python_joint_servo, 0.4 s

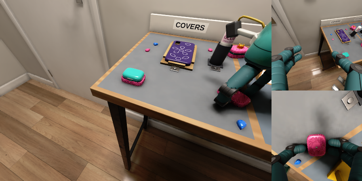R joints 68 73 -76 127 -104 75 -42, 341 -237 2, 1 0 -100, 39 -92 0, 49, tips 0 -33 130, 12 33 132, -12 33 132. L joints 54 75 -28 114 -90 57 -88, 518 195 248, 52 -56 -64, -73 -68 1, 75, tips 0 46 146, 12 -45 147, -12 -45 147. Torso joints 484. Base. Head -6 45. Camera 189 -8 192, 71 -7 -70, -10 -99 0
right.servo_j([1.189, 1.272, -1.323, 2.220, -1.817, 1.307, -0.730])
right.gripper.move(0.049)
right.move_thumb(0.000, -0.033, 0.130)
right.move_index(0.012, 0.033, 0.132)
right.move_middle(-0.012, 0.033, 0.132)
left.servo_j([0.949, 1.308, -0.483, 1.988, -1.573, 0.993, -1.537])
left.gripper.move(0.075)
left.move_thumb(0.000, 0.046, 0.146)
left.move_index(0.012, -0.045, 0.147)
left.move_middle(-0.012, -0.045, 0.147)
torso.move(0.484)
base.move(0.000, 0.000, 0.000)
head.move(-0.101, 0.781)

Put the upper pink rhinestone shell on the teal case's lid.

right.servo_j([1.183, 1.271, -1.325, 2.215, -1.824, 1.303, -0.732])
right.gripper.move(0.050)
right.move_index(0.012, 0.032, 0.132)
right.move_middle(-0.012, 0.033, 0.131)
left.servo_j([0.950, 1.308, -0.483, 1.987, -1.573, 0.994, -1.537])
left.move_index(0.012, -0.046, 0.147)
left.move_middle(-0.012, -0.046, 0.147)
head.move(-0.099, 0.780)
